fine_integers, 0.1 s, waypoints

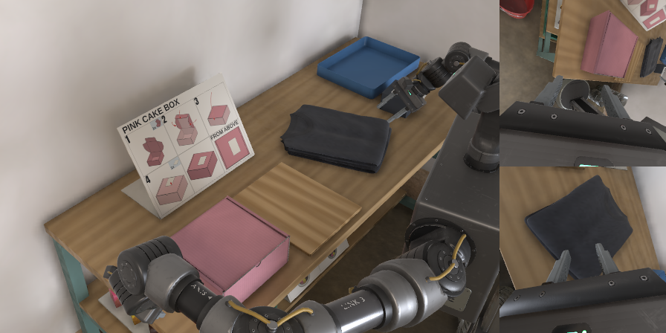R 381 -581 147, 59 27 -76, 80 -30 52, 48. L 519 438 254, 12 -55 -83, -20 -83 52, 73. Base. Camera 46 980 1188, 37 -67 -64, -88 -48 1
38099,-58134,14748,21888,17393,10010,4800,51886,43790,25416,25560,-2177,2326,7253,0,0,0

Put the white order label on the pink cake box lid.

36391,-63604,14386,22024,17375,9951,4800,51958,43715,25291,25571,-2077,2311,7253,-3,0,2
